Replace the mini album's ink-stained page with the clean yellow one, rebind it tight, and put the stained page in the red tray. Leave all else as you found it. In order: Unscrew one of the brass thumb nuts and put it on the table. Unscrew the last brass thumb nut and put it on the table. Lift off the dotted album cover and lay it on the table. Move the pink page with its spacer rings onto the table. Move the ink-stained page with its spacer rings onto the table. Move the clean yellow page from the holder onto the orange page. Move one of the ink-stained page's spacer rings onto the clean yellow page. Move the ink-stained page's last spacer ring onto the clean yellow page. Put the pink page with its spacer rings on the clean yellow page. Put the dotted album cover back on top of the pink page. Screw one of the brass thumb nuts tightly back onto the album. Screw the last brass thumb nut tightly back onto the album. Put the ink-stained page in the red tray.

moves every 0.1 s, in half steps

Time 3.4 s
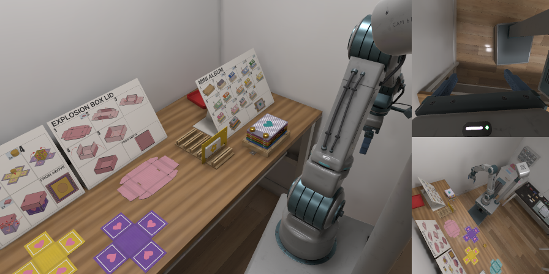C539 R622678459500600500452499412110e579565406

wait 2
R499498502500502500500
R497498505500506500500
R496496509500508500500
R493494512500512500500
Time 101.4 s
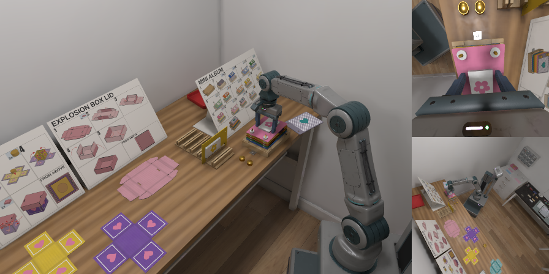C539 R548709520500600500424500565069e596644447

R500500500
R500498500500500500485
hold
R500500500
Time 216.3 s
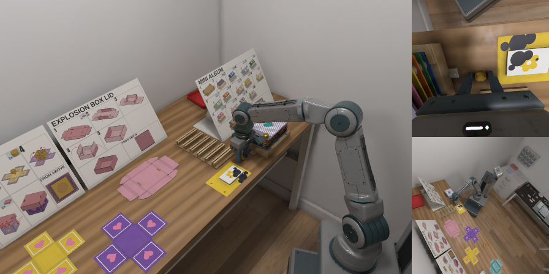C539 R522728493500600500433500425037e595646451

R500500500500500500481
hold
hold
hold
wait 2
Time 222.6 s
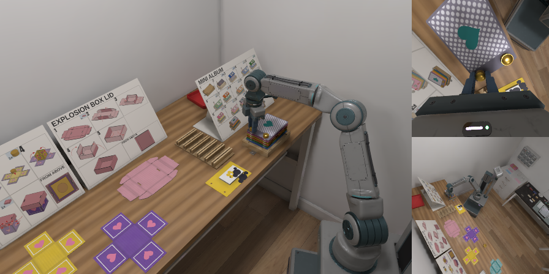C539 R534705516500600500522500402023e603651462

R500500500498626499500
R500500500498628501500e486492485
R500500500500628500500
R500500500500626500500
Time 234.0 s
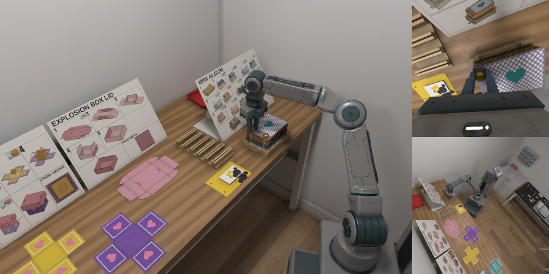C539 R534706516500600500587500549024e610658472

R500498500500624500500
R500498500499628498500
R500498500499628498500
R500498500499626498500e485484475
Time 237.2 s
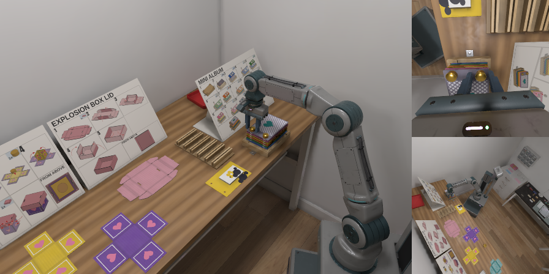C539 R534706516500600500416500554037e594647452

R500500500500372500500
R500500500500372500500e519506516
R500500500500374500500
R500500500501374502500
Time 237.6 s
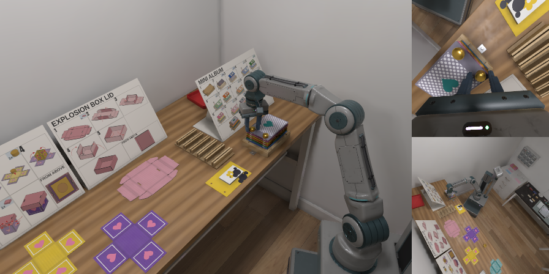C539 R534706516500600500405500469037e597648455

R500500500500372500500
R502502499500372500500e517508518
R500500500500374500500
R500500500501374502500
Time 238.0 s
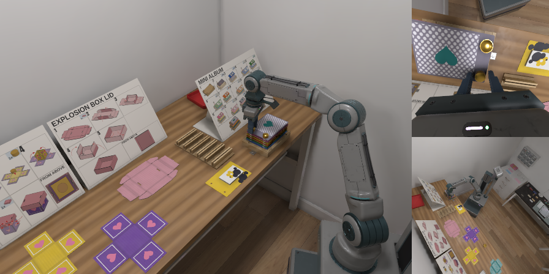C539 R534706516500600499464499407037e600649459

R500500500502374501500e519512522
R500500500502374499500
R500500500500374500500
R499500498500372500500
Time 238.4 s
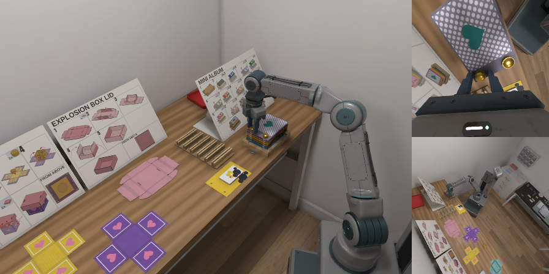C539 R534706516500600500549500413037e604652463

R500500500500372500500e520516526
R500500500500374500500
R500502500500374500500
R499500498501374502500
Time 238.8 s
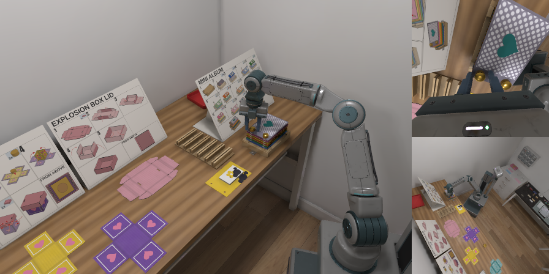C539 R534706516500600500599500483037e607655468

R500500500501372502500e519524530
R500502500500376500500
R500502500500398500500
R499500498500426500500
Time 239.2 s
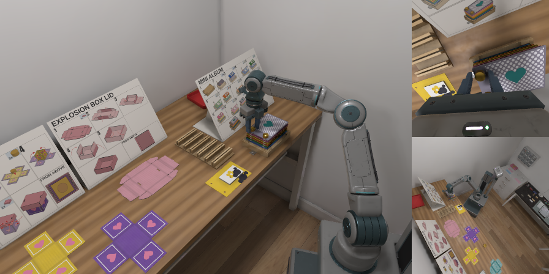C539 R534706515500600500579500562037e610659473

R500500500500460500500
R501500502500484500500
hold
hold
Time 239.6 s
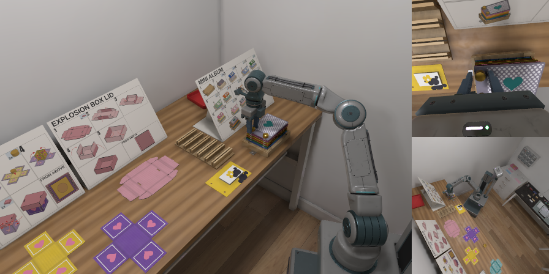C539 R534706516500600500566500575037e610660474

hold
R499500498500526500481
R499500498500554500500e497492490
R500498500500588500500
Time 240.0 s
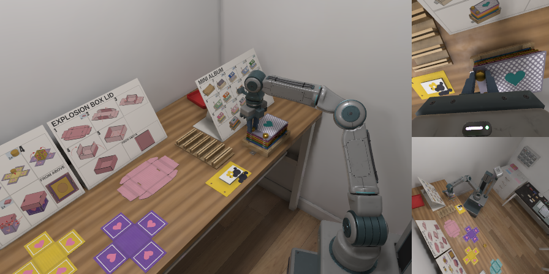C539 R534706515500600500582500557023e610659473

R500498500500610500500
R500498500500624500500
R500498500500626500500
R500498500499628498500e485482477
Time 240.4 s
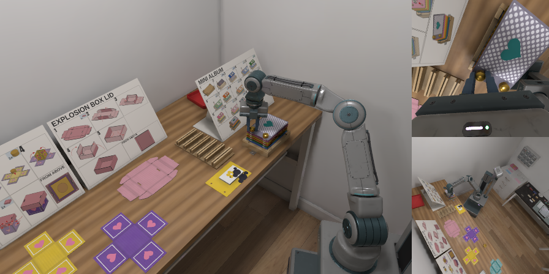C539 R533706516499600500597501476023e607655468

R502498499499626498500
R502498499499626498500
R502498499499626498500
R500498500500628500500
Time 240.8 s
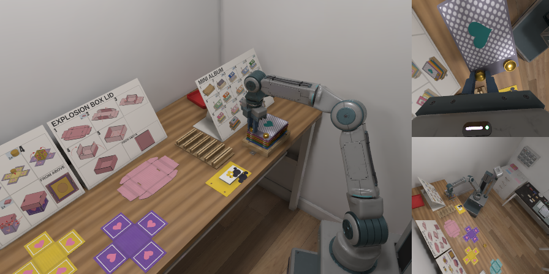C539 R533706516500600500543500410023e604651463

R500498500500628500500e484490480
R500498500500628500500
R500498500498626499500
R502498499498626501500
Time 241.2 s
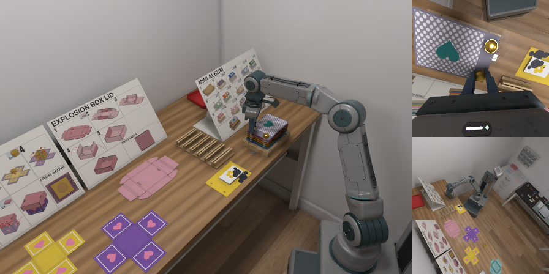C539 R533706516500600500457500410023e601649458

R502498499500626500500
R502498499500628500500e486494485
R500498500498628499500
R500500500498626499500
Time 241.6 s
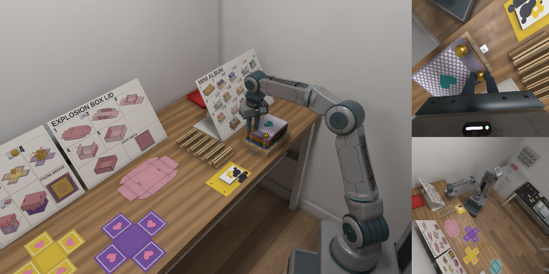C539 R534706516500600500403500477023e597648455

R499498498500626500500
R499498498500626500500
R500498500500628500500e489494489
R500498500500628500500
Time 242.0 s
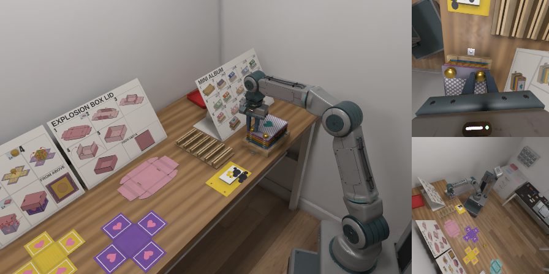C539 R534706516500600500420500561023e594647452

R500498500500628500500
R499498498500626500500
R500498500500622500500
R500498500500602500500
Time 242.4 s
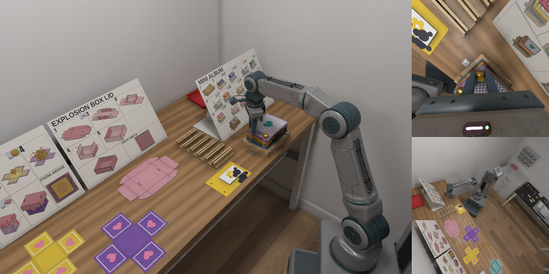C539 R534706516500600500494500600023e591646449

R500498500500572500514e497500497
R500498500500518500500
R502498499500464500500
R502500499500416500500
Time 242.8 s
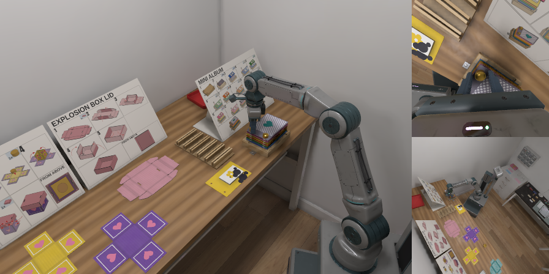C539 R534706516500600500504500600037e591646449

R500500500500388500500
R500500500500374500500
R500502500500372500500e517504516
R500502500500372500500
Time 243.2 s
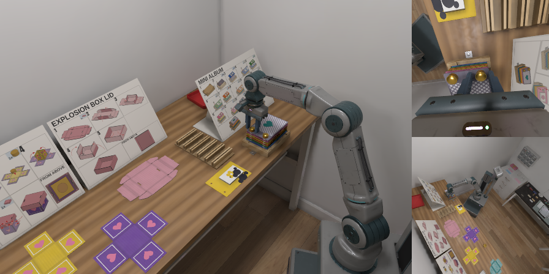C539 R534706515500600500422500562037e593646451

R500500500500372500500
R500500500500372500500
R500500500500372500500
R500500500500372500500e519506517
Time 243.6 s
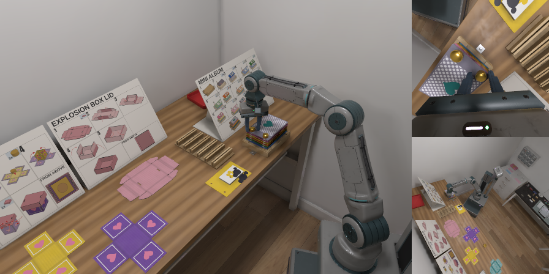C539 R534706516500600500401500489037e596647454

R500500500500372500500
R502500499500372500500
R500500500500372500500
R500500500501372502500e520510519
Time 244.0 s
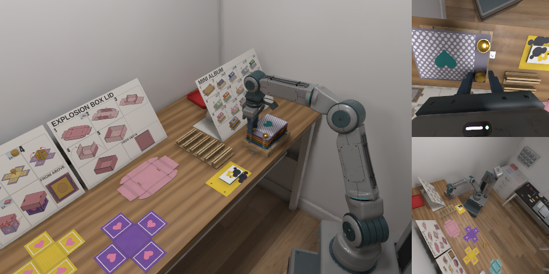C539 R534706515500600500456500410037e599648457

R500500500501372502500
R500502500502372499500
R499500498502372499500e517512522
R500500500500372500500
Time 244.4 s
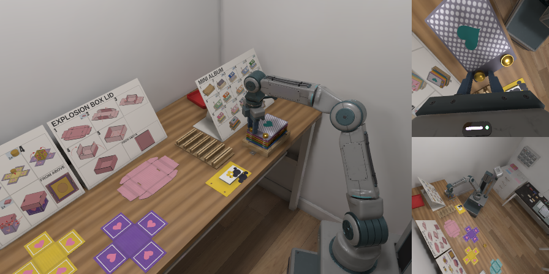C539 R533706515500600500533500405037e603651462

R501500502500378500500
R500500500500398500500
R499500498500424500500
R500500500500458500500
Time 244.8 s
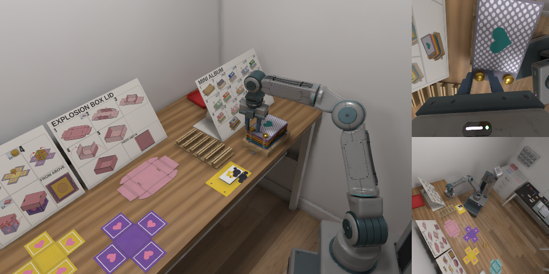C539 R534706515500600500589500454037e606653465

hold
R500500500500498500500
hold
hold
R500500500500522500474
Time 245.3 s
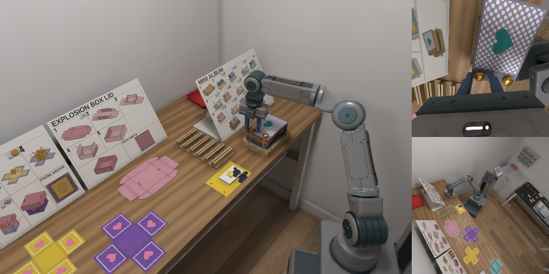C539 R534706516500600500590500456037e606653466

R500500500500548500500e498496494
R500498500500578500500
R500498500500598500500
R500498500500610500500
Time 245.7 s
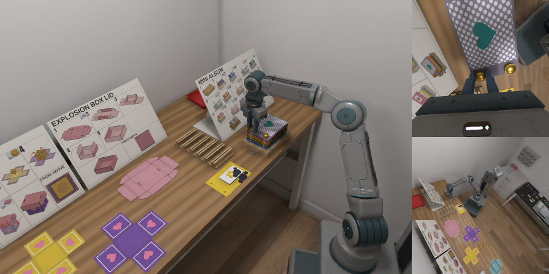C539 R534706516500600500552500415024e604652463

R500498500500614500500
R500498500500614500500e487490483
R502498499500614500500
R502498499500614500500
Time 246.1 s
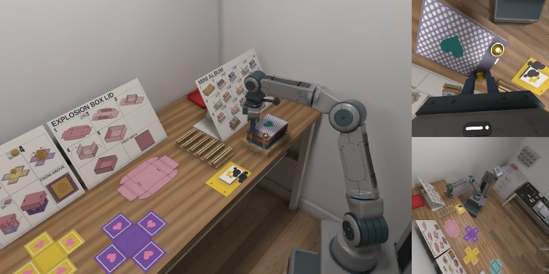C539 R534706516500600500475500403024e602649459

R500498500498614501500
R500500500498612501500
R500500500498608501500
R501498498498592501500e492498492
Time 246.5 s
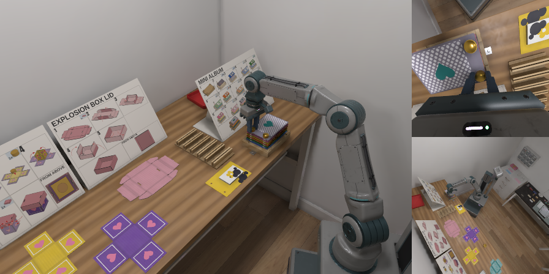C539 R534706516500600500415500447024e598648455

R500498500498570501500
R500498500500550500500
R500500500500540500500
R500500500500546500500
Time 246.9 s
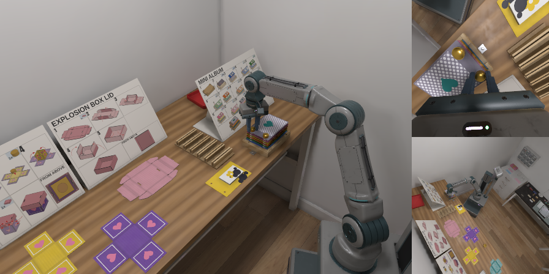C539 R534706516500600500402500480024e597648454

R500498500498558501500
R500498500498566501500
R502498499500566500500
R502498499500566500500
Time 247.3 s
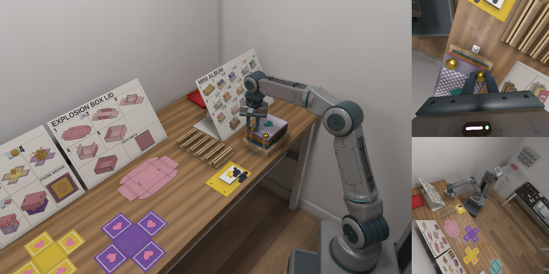C539 R534706516500600500403500525024e595647453

R502498499500566500500
R500498500500566500500
R500500500500566500500e498498499
R501498498498568501500
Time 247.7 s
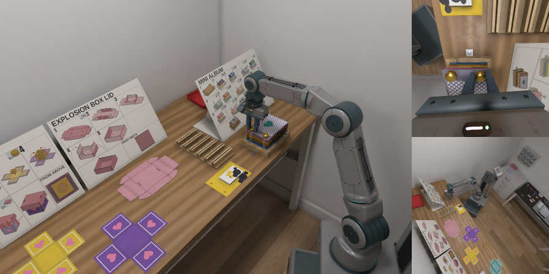C539 R534706516500600500424500565024e594647451

R501498498498566501500
R501498498500550500500
R500500500499534498500
R500500500500524500500
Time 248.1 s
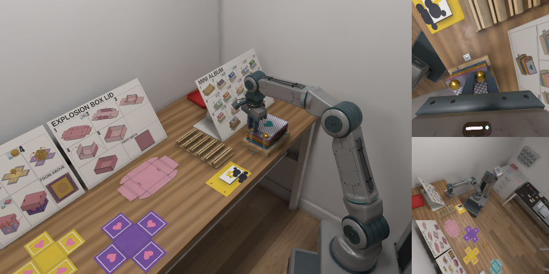C539 R534706516500600500449500586024e593646451

R500498500500522500500
R500498500500522500500
R500498500500524500500
R500498500500540500500
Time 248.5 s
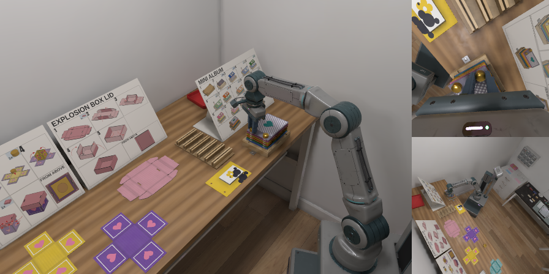C539 R534706516500600500463500593023e592646450

R502498499500554500500
R502498499500548500500
R502498499500534500500
R500500500500490500500
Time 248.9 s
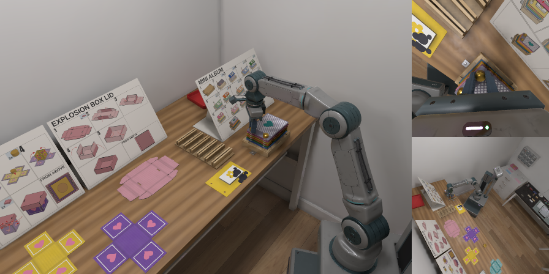C539 R534706516500600500490500600023e591646449

hold
hold
hold
hold
R500498500500498500514
